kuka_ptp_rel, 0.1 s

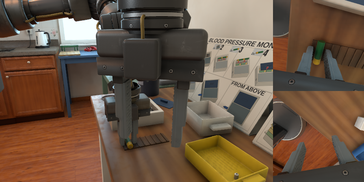R joints 131 41 -112 137 -72 25 -46, 385 -257 188, 0 0 -100, 77 -64 0, 54. L joints 101 -4 -110 101 -67 7 100, 436 -14 20, 0 1 -100, 100 -8 0, 23. Torso joints 703. Camera 292 -447 310, 35 88 -32, 93 -37 -1

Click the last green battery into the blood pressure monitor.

L: GRIP(0.3)
